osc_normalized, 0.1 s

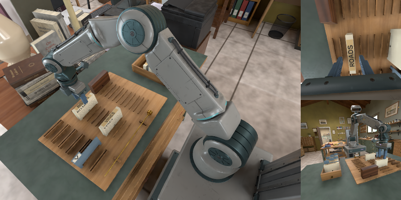R 664 55 108, 0 0 -100, -100 1 0, 44. Base. Camera 156 260 697, 32 -50 -81, -86 -52 -2

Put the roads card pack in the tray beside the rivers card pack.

[-0.004, -0.004, -0.058, 0.000, 0.000, 0.000, 0.20, 0.000, 0.000, 0.000]
